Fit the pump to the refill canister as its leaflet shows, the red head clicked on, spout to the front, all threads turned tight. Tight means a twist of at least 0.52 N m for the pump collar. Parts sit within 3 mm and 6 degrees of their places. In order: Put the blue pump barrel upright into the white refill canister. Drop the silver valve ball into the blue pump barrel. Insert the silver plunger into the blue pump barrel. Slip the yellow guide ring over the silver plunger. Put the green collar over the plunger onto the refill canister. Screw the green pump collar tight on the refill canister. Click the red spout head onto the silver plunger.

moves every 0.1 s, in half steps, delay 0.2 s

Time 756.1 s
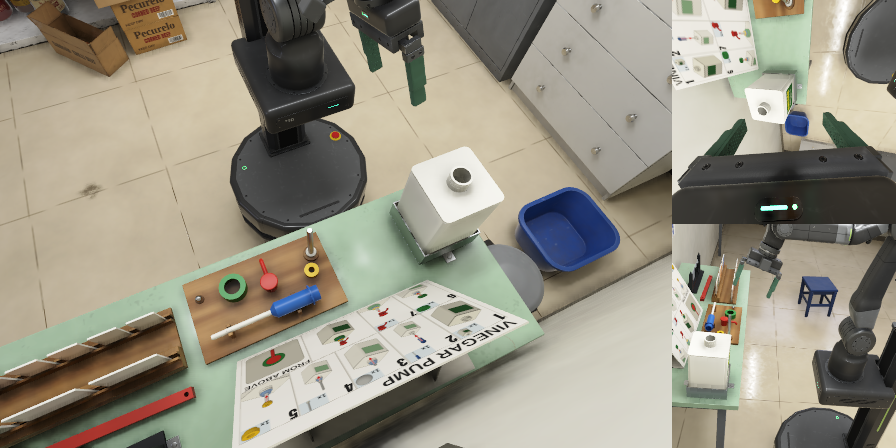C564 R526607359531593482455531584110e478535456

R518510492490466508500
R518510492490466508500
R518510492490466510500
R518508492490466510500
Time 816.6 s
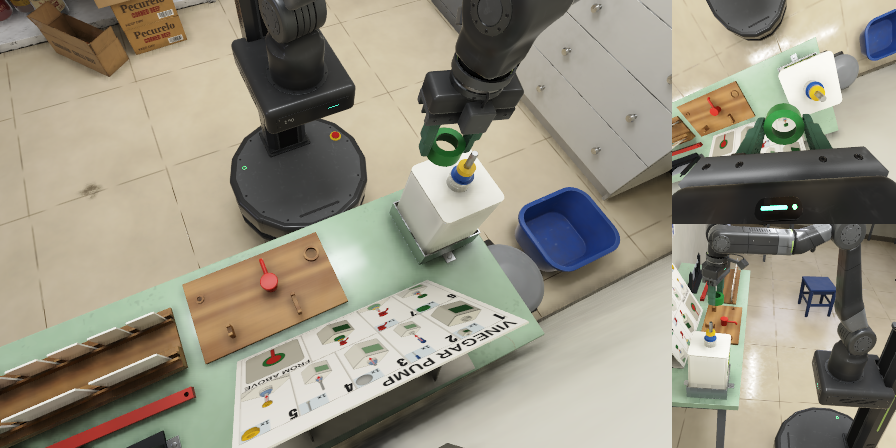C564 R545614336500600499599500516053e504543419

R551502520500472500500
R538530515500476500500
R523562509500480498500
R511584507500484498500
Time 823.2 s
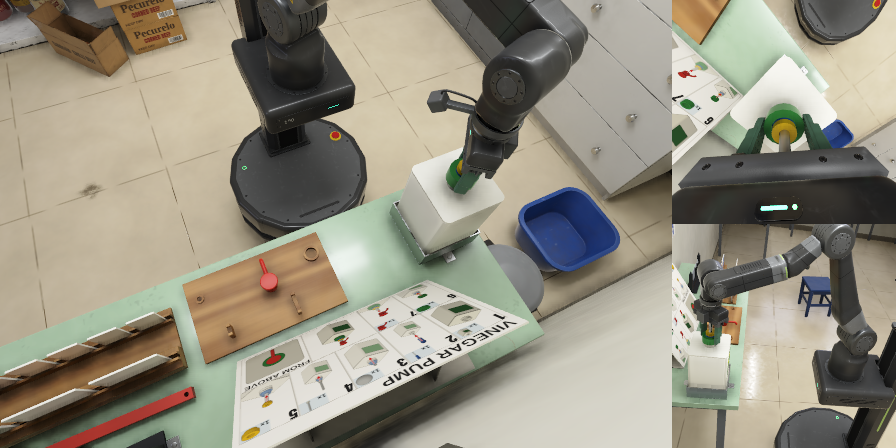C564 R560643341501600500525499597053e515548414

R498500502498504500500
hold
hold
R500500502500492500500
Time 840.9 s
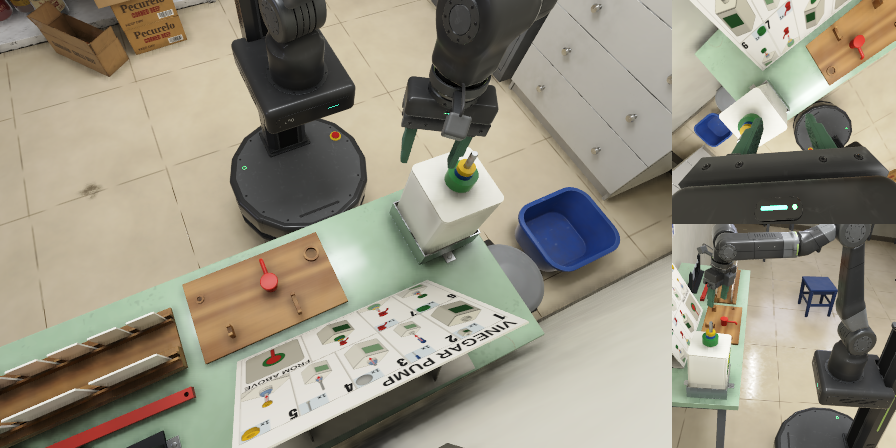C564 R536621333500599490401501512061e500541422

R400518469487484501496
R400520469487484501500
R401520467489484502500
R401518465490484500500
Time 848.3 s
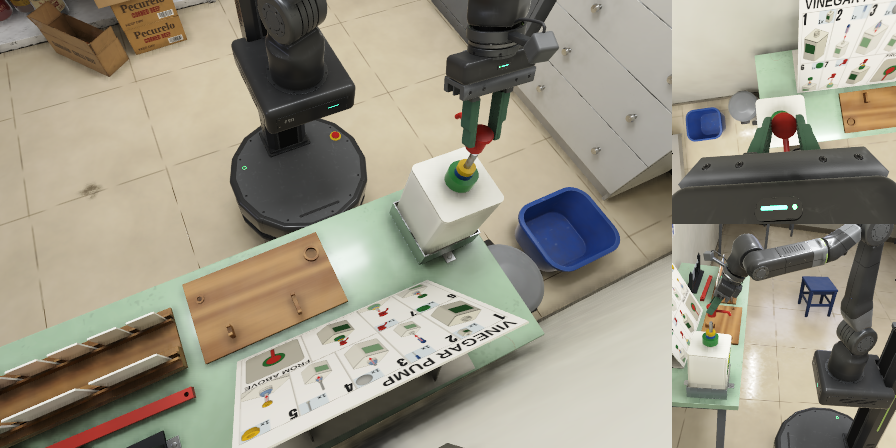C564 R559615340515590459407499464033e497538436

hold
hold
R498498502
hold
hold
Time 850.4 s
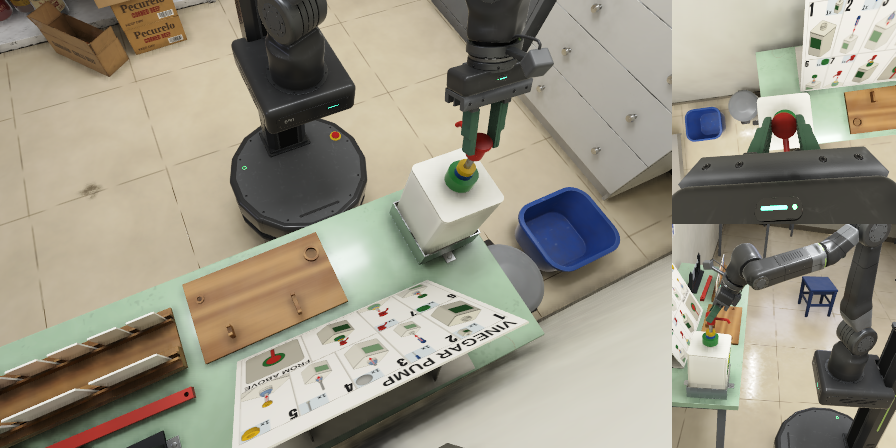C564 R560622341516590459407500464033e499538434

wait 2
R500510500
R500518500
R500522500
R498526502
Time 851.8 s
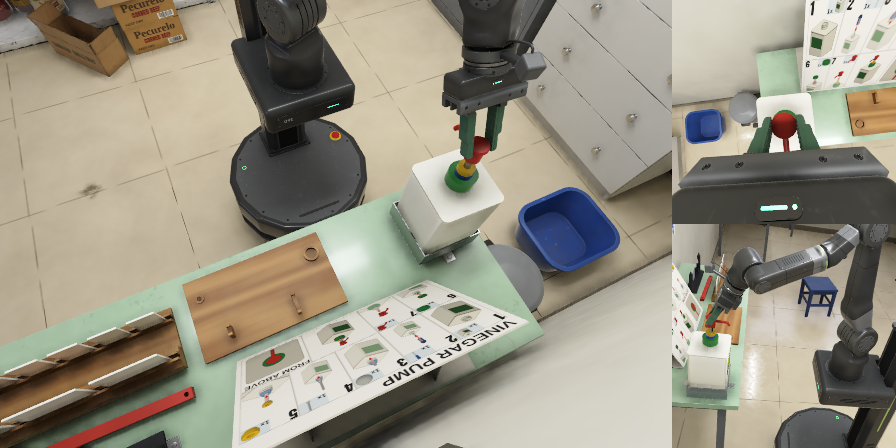C564 R560624341517589457407500464033e500538434

R498500500
R498498500
hold
hold
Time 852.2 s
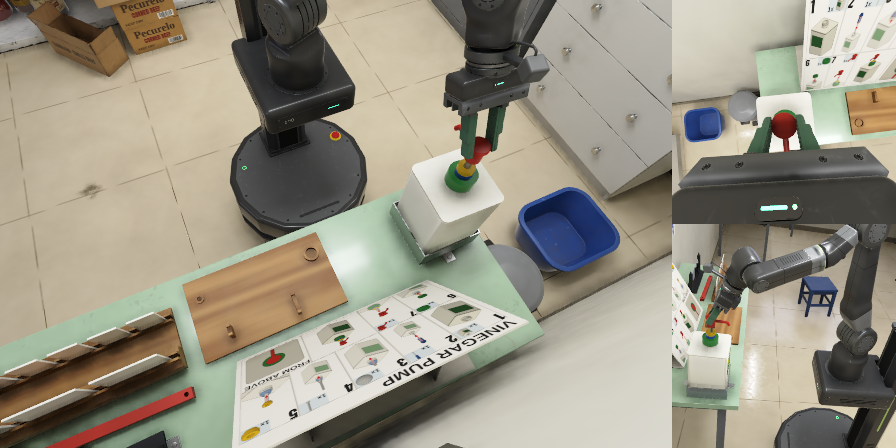C564 R560624340516590459407500464035e500539434

hold
R497496503500500500506
R495478511
R491456521500500500510
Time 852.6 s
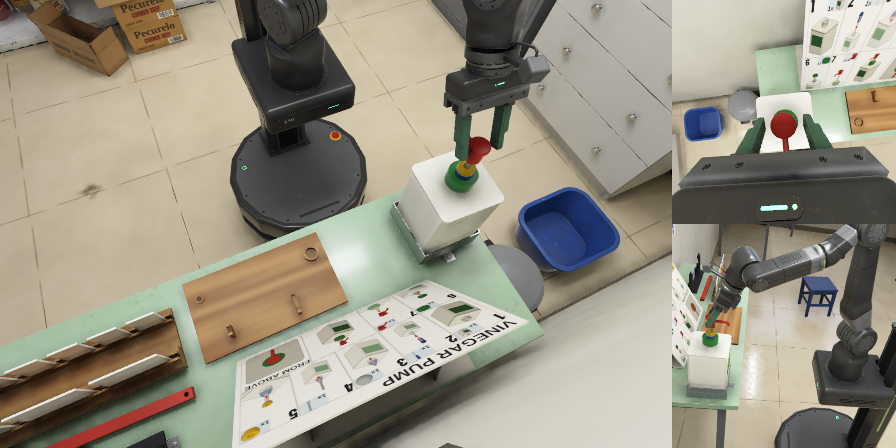C564 R560624340515590459407500464060e500539434

R484436533
R480424543500500500509
R475424548
R473432547
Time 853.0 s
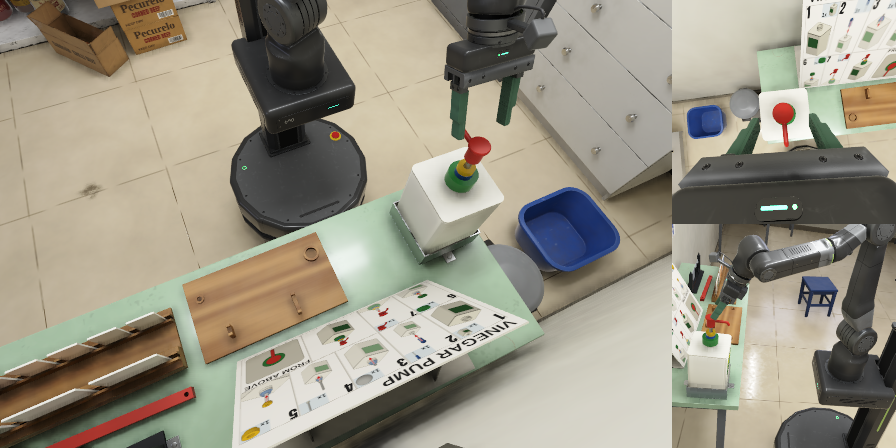C564 R558613346515590459407500464079e495537439

R477448538
R484464527
R493482513
hold
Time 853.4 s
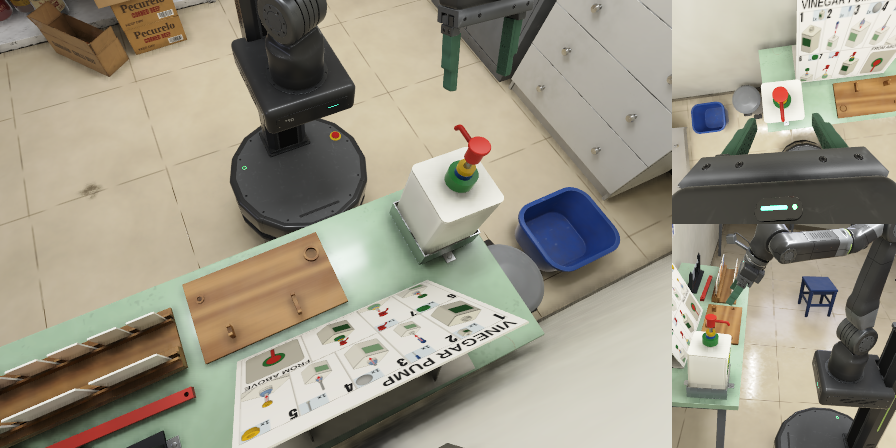C564 R553600354515590459407499464079e486535448

R500500500
hold
hold
hold
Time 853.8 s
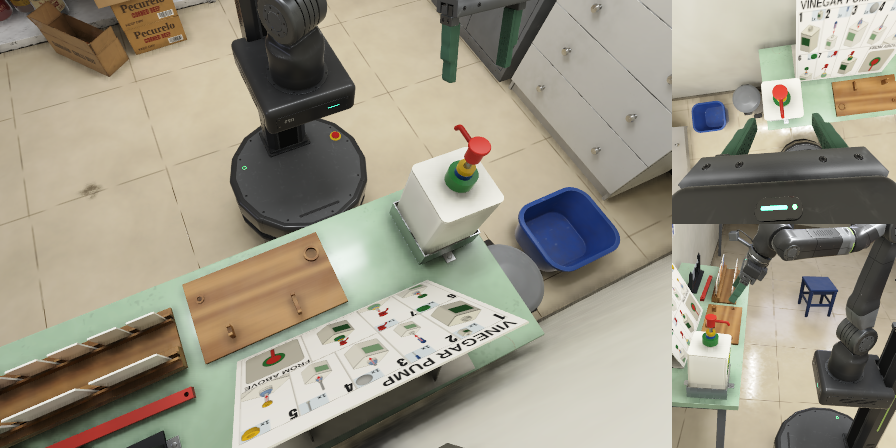C564 R553598356515590459407499464079e484535449

hold
hold
hold
hold
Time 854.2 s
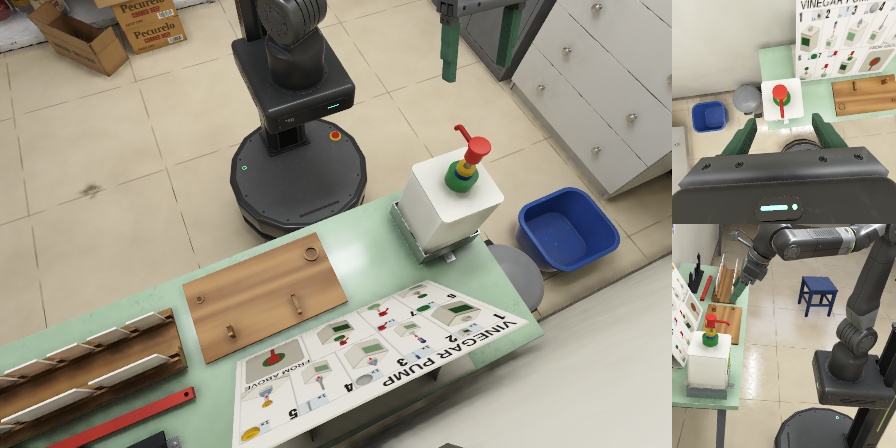C564 R553598356515590459407499464079e484535449

hold
hold
hold
hold
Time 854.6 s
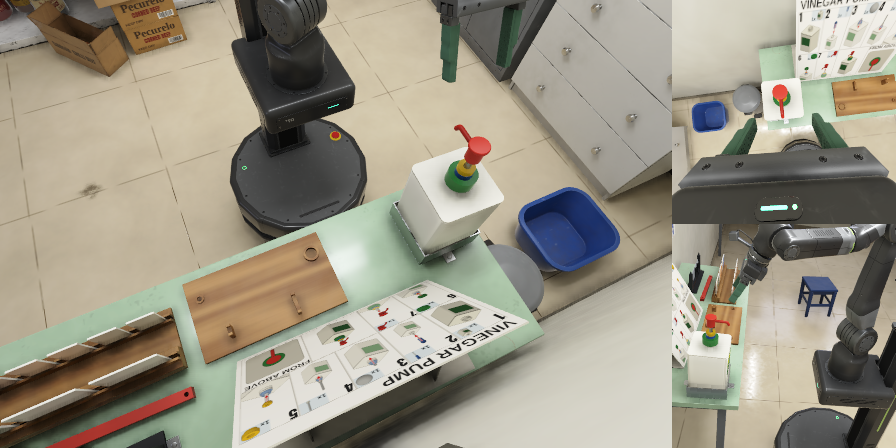C564 R553598356515590459407499464079e484535449

done
